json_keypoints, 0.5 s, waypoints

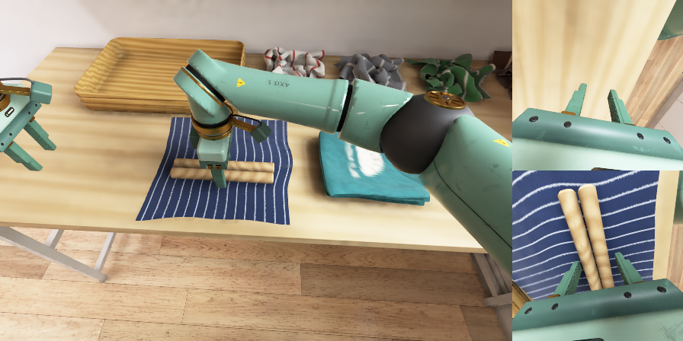R 504 90 805, 0 -1 -100, -100 1 0, 62. L 477 431 865, -1 2 -100, -100 0 1, 40. Base. Head 3 54. Camera 195 4 1236, 58 3 -81, 5 -100 0
{"right": {"points": [504.8, 91.1, 925.2, 545.6, 89.5, 805.0, 463.1, 90.1, 805.3]}, "left": {"points": [477.6, 428.2, 985.0, 446.6, 431.0, 865.2, 506.6, 431.0, 864.7]}, "base": [0.0, 0.0, 0.000], "head": [0.050, 0.950]}

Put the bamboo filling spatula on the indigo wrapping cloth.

{"right": {"points": [502.9, 90.3, 925.1, 539.8, 89.1, 805.0, 464.9, 89.7, 805.3]}, "left": {"points": [477.5, 428.0, 985.1, 446.5, 430.9, 865.4, 506.5, 430.8, 864.9]}, "base": [0.0, 0.2, 0.000]}
